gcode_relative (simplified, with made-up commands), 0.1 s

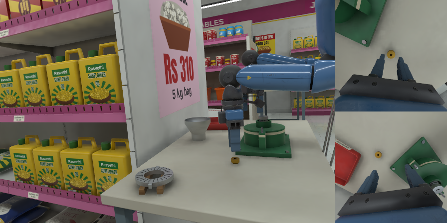R 359 -149 964, 0 -1 -100, -81 58 -1, 75. L 382 198 900, 0 0 -100, -31 95 0, 36. Base. Camera 246 954 1140, 43 -89 -14, -90 -42 -9

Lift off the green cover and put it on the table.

T1 G91 G1 X-5.2 Y13.3 Z7.4 A-0.1 B-0.2 C-3.8 S74.6
T2 G91 G1 X-0.1 Y-0.1 Z4.1 A0.0 B0.0 C-3.8 S36.1
